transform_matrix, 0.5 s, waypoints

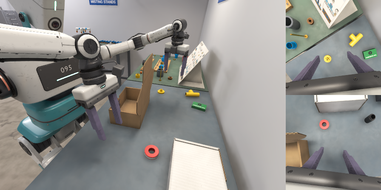R 424 -76 926, 21 0 -98, -3 -100 0, 73. L 470 486 952, 1 9 -100, 98 -19 -1, 103. Base. Camera 662 -321 1255, -38 77 -52, 89 46 3
right matrix: 0.977 -0.027 0.210 0.424 -0.027 -1.000 -0.002 -0.076 0.210 -0.004 -0.978 0.926; gripper: 0.073
left matrix: 0.193 0.981 0.009 0.470 0.977 -0.193 0.086 0.486 0.086 -0.007 -0.996 0.952; gripper: 0.103
base: 0.000 0.000 0.000

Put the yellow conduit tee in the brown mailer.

right matrix: 0.977 -0.025 0.213 0.424 -0.025 -1.000 -0.004 -0.074 0.213 -0.002 -0.977 0.927
left matrix: 0.192 0.981 0.013 0.467 0.978 -0.192 0.086 0.488 0.087 -0.004 -0.996 0.952
base: 0.024 -0.002 -0.085
